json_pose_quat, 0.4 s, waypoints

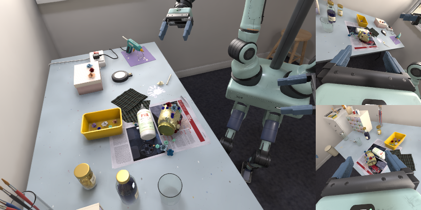R 204 -423 335, 88 11 -46, 4 -99 -15, 94. L 322 6 270, 13 -91 -39, -93 -25 28, 94. Camera 890 -106 679, -62 -37 -69, -47 88 -5
{"right": {"position": [0.204, -0.423, 0.335], "rotation": [0.075, -0.854, 0.022, -0.514], "gripper": 0.094}, "left": {"position": [0.322, 0.006, 0.270], "rotation": [0.422, 0.707, -0.442, 0.355], "gripper": 0.094}}

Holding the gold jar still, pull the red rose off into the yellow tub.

{"right": {"position": [0.236, -0.410, 0.293], "rotation": [0.052, -0.895, -0.105, -0.430]}, "left": {"position": [0.363, -0.083, 0.189], "rotation": [0.360, 0.808, -0.324, 0.335]}}
